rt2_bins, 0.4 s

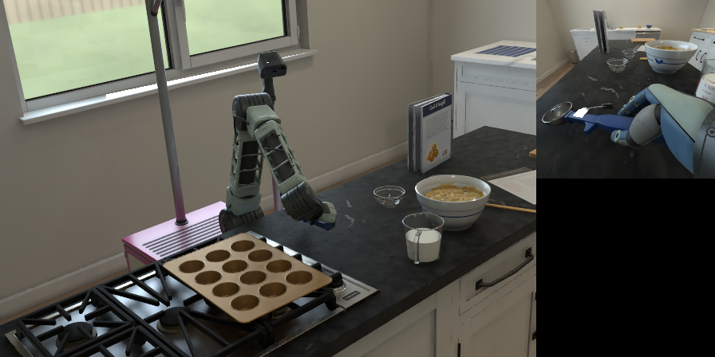R 693 -97 967, -62 21 -76, 32 95 0, 21, tips 12 20 105, 18 52 106, 4 53 105, -10 50 101, -23 51 92. Camera 2001 -1278 1780, -74 57 -36, 63 77 -8

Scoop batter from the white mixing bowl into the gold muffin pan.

0 148 143 163 130 129 109 241 130 137 125 127 123 126 128 126 127 128 127 128 128 127 128
